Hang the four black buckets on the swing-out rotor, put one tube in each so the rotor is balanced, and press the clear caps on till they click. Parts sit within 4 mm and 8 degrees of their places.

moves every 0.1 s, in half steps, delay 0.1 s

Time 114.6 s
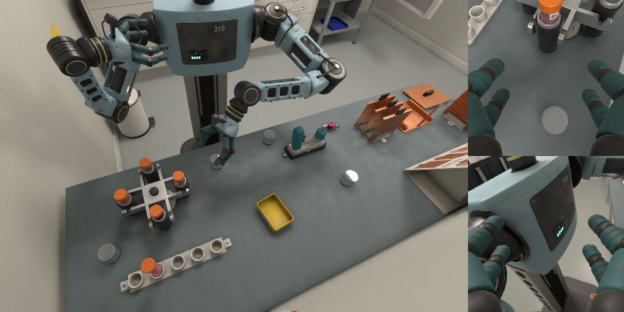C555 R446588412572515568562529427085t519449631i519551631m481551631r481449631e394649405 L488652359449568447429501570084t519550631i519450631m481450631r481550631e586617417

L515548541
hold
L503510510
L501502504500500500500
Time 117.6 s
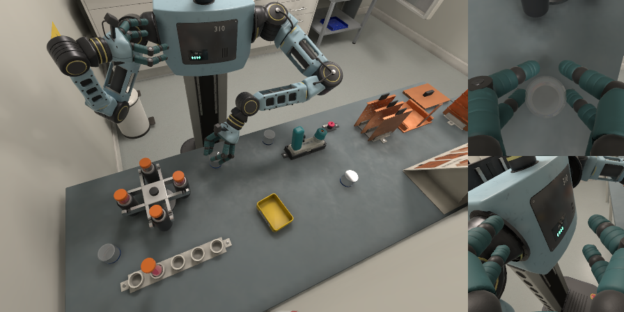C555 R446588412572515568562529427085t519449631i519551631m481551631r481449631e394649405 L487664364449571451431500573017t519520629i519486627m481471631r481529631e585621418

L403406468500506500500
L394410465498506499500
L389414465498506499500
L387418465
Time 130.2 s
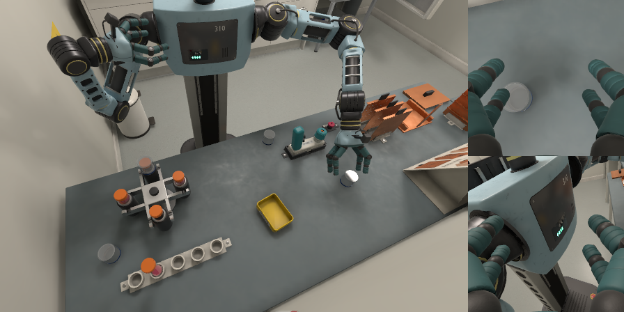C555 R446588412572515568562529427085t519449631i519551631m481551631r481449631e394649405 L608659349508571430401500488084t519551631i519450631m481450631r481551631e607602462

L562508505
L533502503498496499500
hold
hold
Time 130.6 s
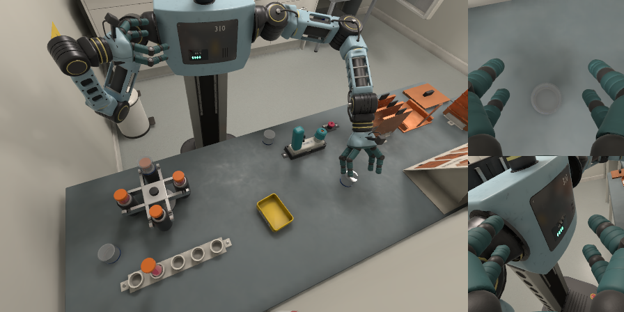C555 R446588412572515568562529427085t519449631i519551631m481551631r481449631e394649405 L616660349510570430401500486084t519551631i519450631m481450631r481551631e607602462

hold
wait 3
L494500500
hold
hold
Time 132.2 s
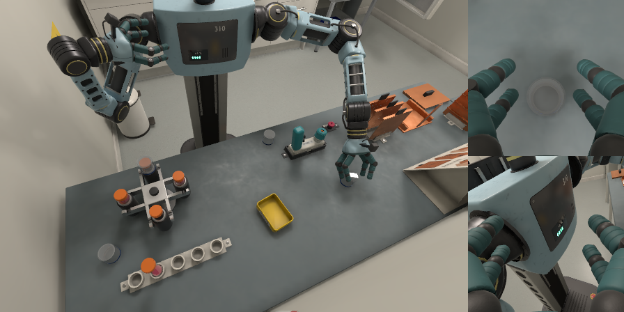C555 R446588412572515568562529427085t519449631i519551631m481551631r481449631e394649405 L615670349511571430401500485060t519538631i519462631m481461631r481539631e607605460

L499502502t500498500i500503500m500503500r500497500
Lt500501500i500501500m500501500r500499500
Lt500502500m500498500r500502500
Lt500494500i500506500m500506500r500494500
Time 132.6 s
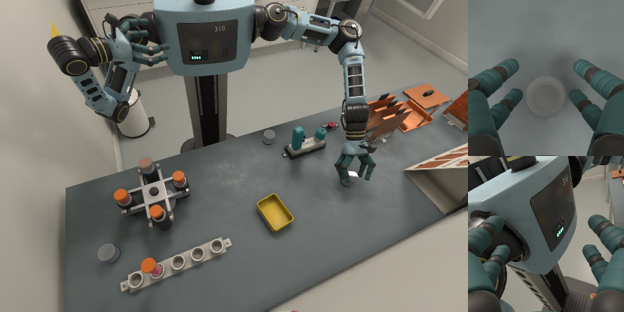C555 R446588412572515568562529427085t519449631i519551631m481551631r481449631e394649405 L615671349511571430401500485056t519536631i519464631m481465631r481535631e607605459

Lt500488500i500512500m500512500r500488500
L498500499t500488500i500512500m500512500r500488500
Lt500499500i500502500m500502500r500498500
Lt500500499i500503498m500506498r500494498
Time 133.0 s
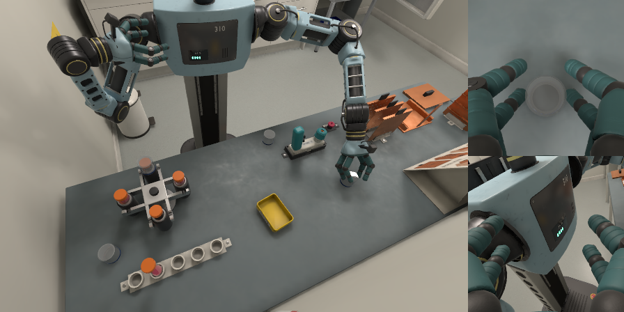C555 R446588412572515568562529427085t519449631i519551631m481551631r481449631e394649405 L615671349511571430401500485035t519526631i519474632m481470632r481530632e607605459

Lt500497498i500509496m500513496r500487496
Lt500492498i500513496m500517496r500483496
Lm500516496r500484496
L499496502
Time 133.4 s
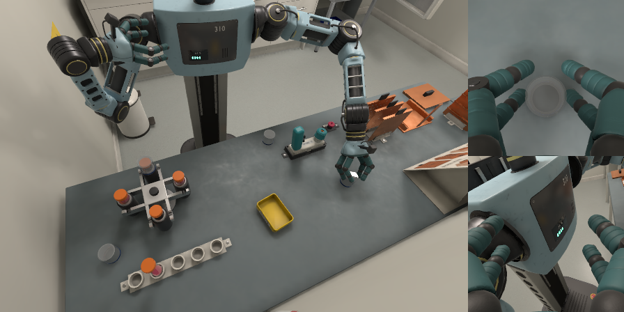C555 R446588412572515568562529427085t519449631i519551631m481551631r481449631e394649405 L615671349511571430401500485020t519521629i519484628m481471631r481529631e607605459

L496478501i500502500
L487456500
L458438498500504500500
L425432495500508500500
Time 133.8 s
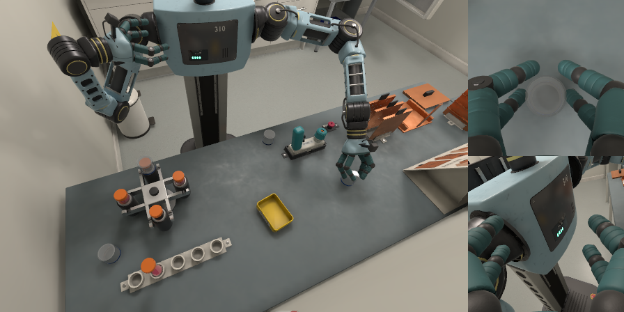C555 R446588412572515568562529427085t519449631i519551631m481551631r481449631e394649405 L613666349510571430401500486017t519519629i519486628m481471631r481529631e607604460

L394436493500512500500
L374444490500516500500
L364454488500518500500
L358460488500518500500
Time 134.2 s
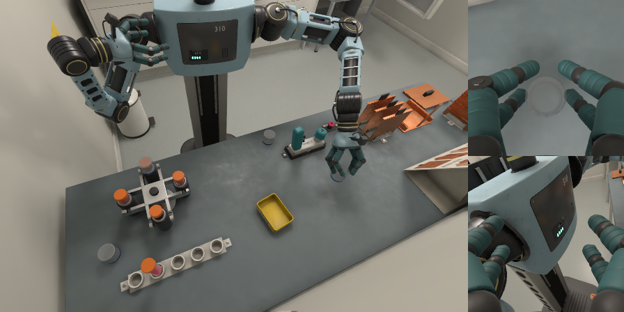C555 R446588412572515568562529427085t519449631i519551631m481551631r481449631e394649405 L595657347505571430400501493017t519519629i519486628m481471631r481529631e607603459

L356464487500518500500
L355466489500518500500
L355468489499518502500
L355470489499518502500e483516433
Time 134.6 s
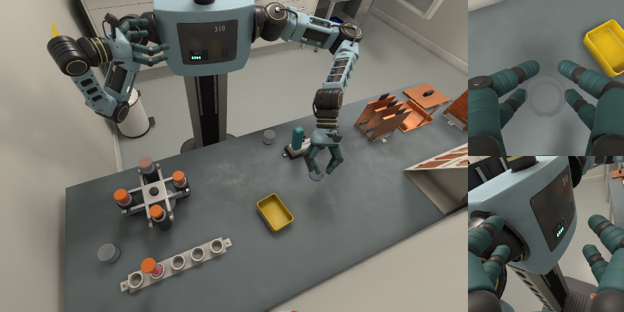C555 R446588412572515568562529427085t519449631i519551631m481551631r481449631e394649405 L575652345500571430400501501017t519519629i519486628m481471631r481529631e607605454

L357468490499516502500e478514424
L357468490500516500500
L355468489500518500500
L355468489500518500500
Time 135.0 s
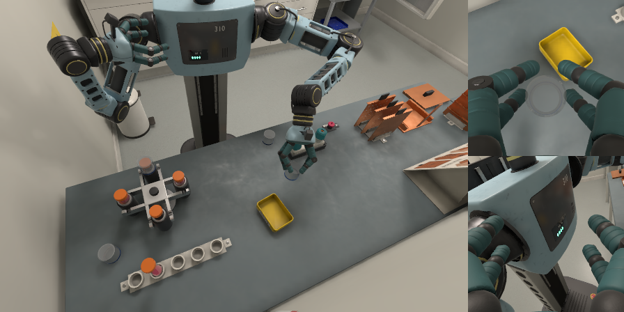C555 R446588412572515568562529427085t519449631i519551631m481551631r481449631e394649405 L553648342493571430401500510017t519519629i519486628m481471631r481529631e604607443

L355468489500518500500
L355468489500518500500
L357470490499518502500
L357468490499518502500e432500410
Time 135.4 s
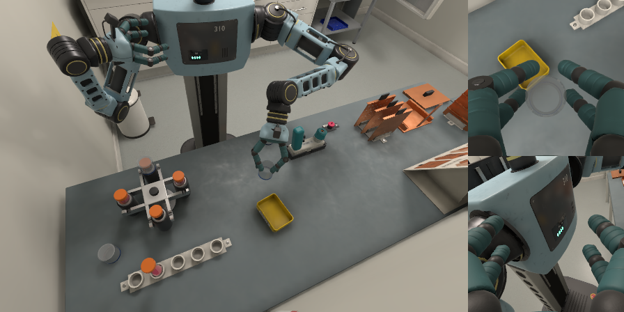C555 R446588412572515568562529427085t519449631i519551631m481551631r481449631e394649405 L526642339486571432402501521017t519519629i519486628m481471631r481529631e594611424

L357468490499518502500
L357468490500518500500
L357470490500518500500
L357468490500516500500
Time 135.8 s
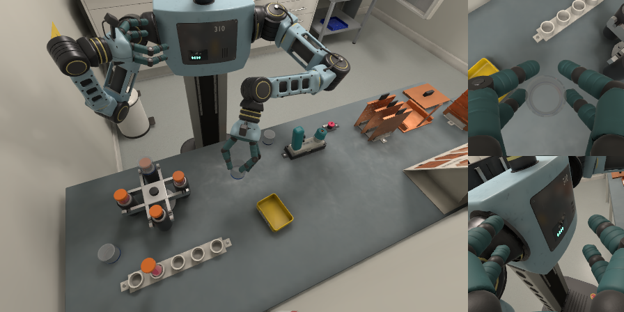C555 R446588412572515568562529427085t519449631i519551631m481551631r481449631e394649405 L504638337479572434405500530017t519519629i519486628m481471631r481529631e581610410

L357468492497518501500
L357470492497518501500
L357474492497518501500
L361482491499516502500
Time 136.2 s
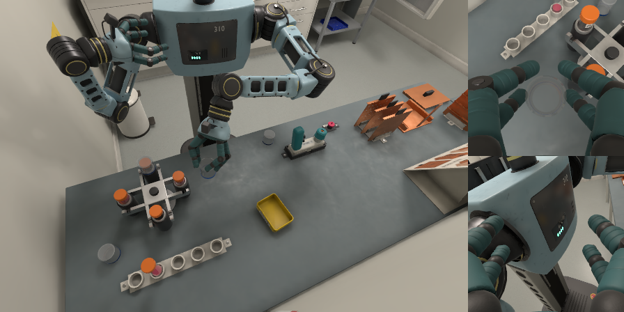C555 R446588412572515568562529427085t519449631i519551631m481551631r481449631e394649405 L480633335473572436408501539017t519519629i519486628m481471631r481529631e565608400

L384496493499512502500
L410510496499508502500
L448512498
hold
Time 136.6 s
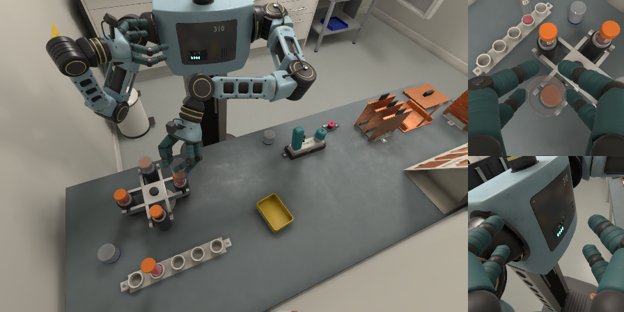C555 R446588412572515568562529427085t519449631i519551631m481551631r481449631e394649405 L464634333469572437410500544017t519519629i519486628m481471631r481529631e551607396

hold
hold
hold
hold
hold
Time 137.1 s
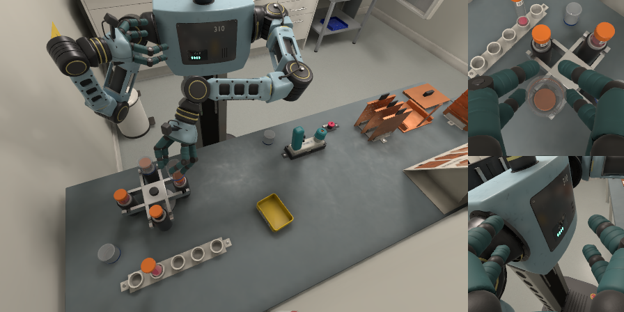C555 R446588412572515568562529427085t519449631i519551631m481551631r481449631e394649405 L463634333469571437410500544017t519519629i519486628m481471631r481529631e550607395

hold
L506498502
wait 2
L503500503
hold
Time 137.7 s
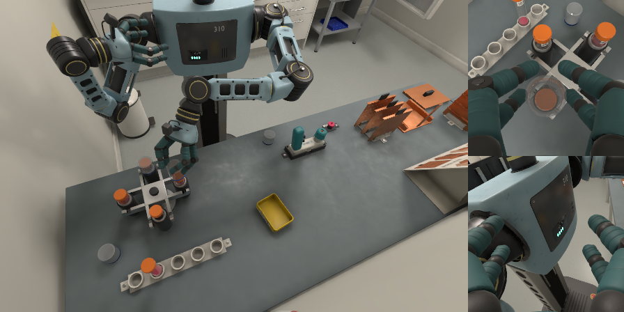C555 R446588412572515568562529427085t519449631i519551631m481551631r481449631e394649405 L463634333469571437410500544017t519519629i519486628m481471631r481529631e551607396

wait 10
L501512504498502499500
L501528504
L502544505
L502554505
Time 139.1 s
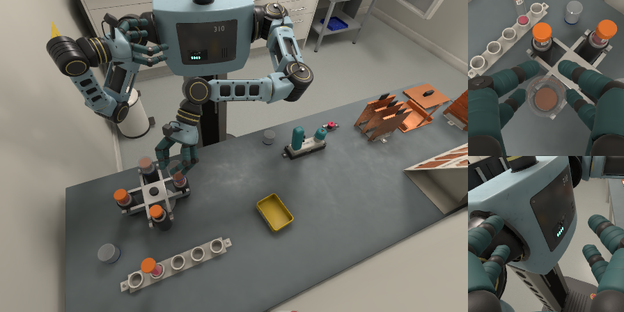C555 R446588412572515568562529427085t519449631i519551631m481551631r481449631e394649405 L463636333469571437411500545017t519519629i519486628m481471631r481529631e551608396

L502552505
L501544503
L501528503
hold
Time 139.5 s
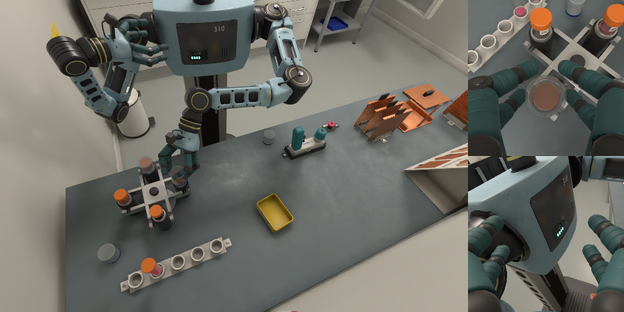C555 R446588412572515568562529427085t519449631i519551631m481551631r481449631e394649405 L463644333468571437411500545017t519519629i519486628m481471631r481529631e551611397

hold
hold
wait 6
L501500503
Lt500503500i500497500m500512497r500487497
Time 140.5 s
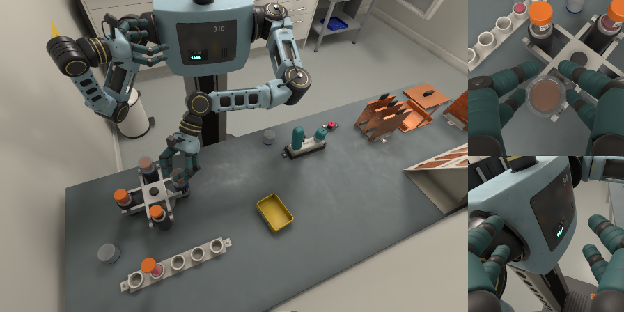C555 R446588412572515568562529427085t519449631i519551631m481551631r481449631e394649405 L463646333469571437411500545017t519519629i519486628m481471631r481529631e551612397

Lt500510501i500488502m500503499r500497499
L501496503t500516502i500480503m500494500r500506500
L501478503t500514502i500480503m500492500r500508500
L501460503m500492500r500509500
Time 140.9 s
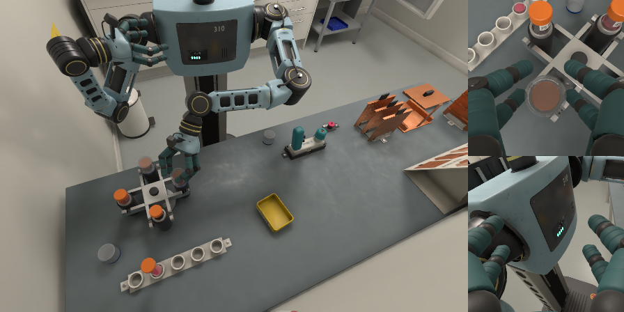C555 R446588412572515568562529427085t519449631i519551631m481551631r481449631e394649405 L463646333469571437411500545036t519529630i519476630m481469631r481530631e551612397

L501462503m500495500r500505500
L501476503m500498500r500502500
hold
hold
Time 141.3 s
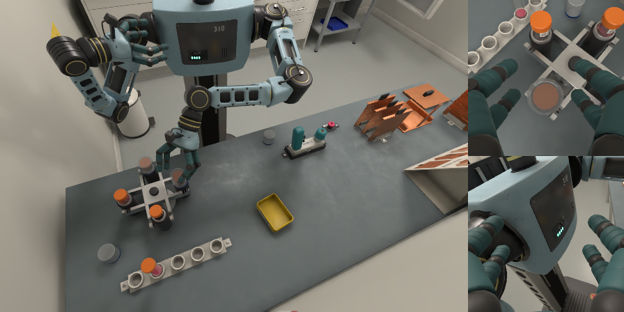C555 R446588412572515568562529427085t519449631i519551631m481551631r481449631e394649405 L463641333469571437411500545057t519537631i519463631m481463631r481537631e551610396

hold
hold
L503496503t500488500i500512500m500512500r500488500
L502494501
Lt500488500i500512500m500512500r500488500
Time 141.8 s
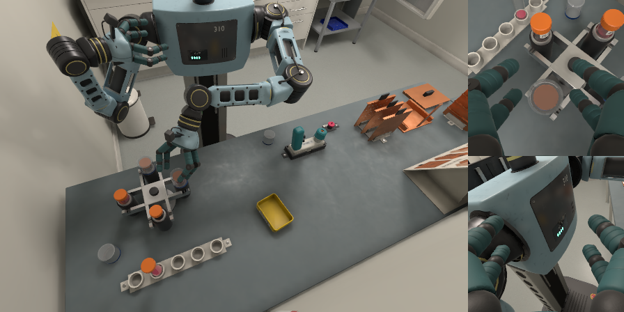C555 R446588412572515568562529427085t519449631i519551631m481551631r481449631e394649405 L463641333469571437411500545041t519528631i519470632m481470631r481530631e551610396

Li500512500m500512500r500488500
L501502503t500494500i500506500m500505500r500495500
L501508503t500495500i500506500m500505500r500495500
L502518501t500497499i500504499m500503499r500497499
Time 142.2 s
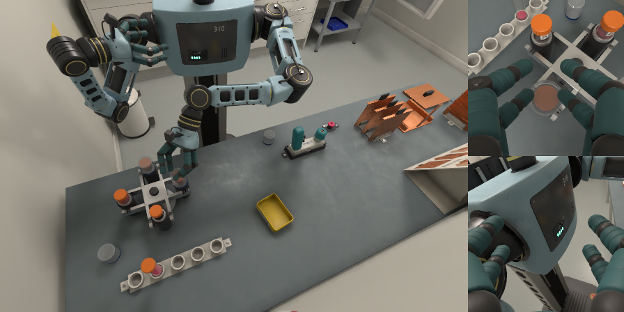C555 R446588412572515568562529427085t519449631i519551631m481551631r481449631e394649405 L463641333469571437411500545024t519520631i519480632m481479631r481521631e551610396

L500524500t500494498i500510497m500509498r500491498
L501528498t500497499i500504498m500503499r500497499
L501534498t500495499i500508498m500509498r500491498
Lt500502501i500496501m500502500r500498500
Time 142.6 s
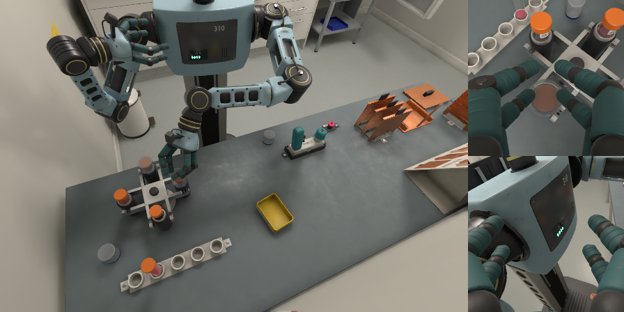C555 R446588413572515568562529427085t519449631i519551631m481551631r481449631e394649405 L463642333468570436411501545013t519516630i519486630m481479631r481521631e551611396

L501530498m500504500
L501530498m500505500r500496500
L501528498i500497501m500506500
L503516499r500495500
L504502501m500507500
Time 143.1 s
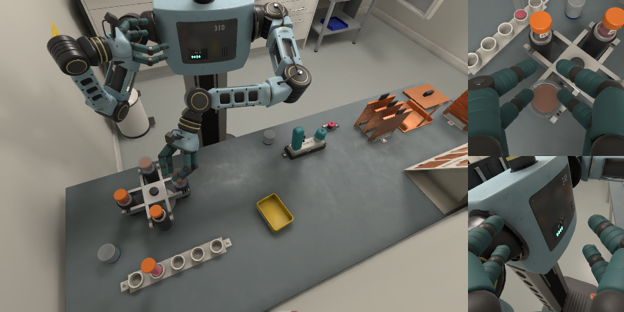C555 R446588413572515568562529427085t519449631i519551631m481551631r481449631e395649405 L463643333468570436411501545018t519518631i519483631m481478631r481521631e551611396

L506490502m500508500r500494500
L505478504m500509499
L503476503r500493500
Lr500493499
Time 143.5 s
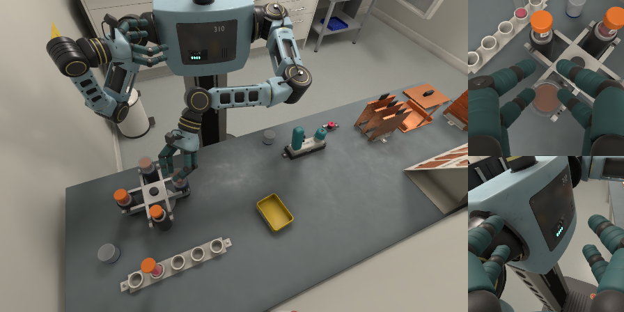C555 R446589412572515568562529427085t519449631i519551631m481551631r481449631e394649405 L463642333469571437411500545019t519518631i519482631m481481632r481520632e551610396

Lm500499500r500500499
Lm500496500r500503500
hold
Lm500497500
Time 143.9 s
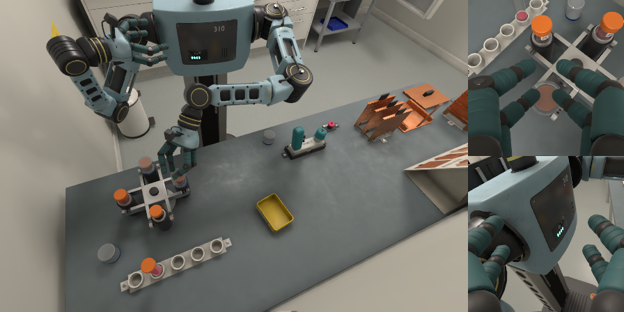C555 R446588412572515568562529427085t519449631i519551631m481551631r481449631e394649405 L463640333469571437411500545019t519518631i519482631m481484631r481516631e551609396

R501502498 L503496503
R496512482499504502500 L510480501
R491522459499510504500e478496514 L524462498
R485536433499522510500e443482531 L553452487500496500500
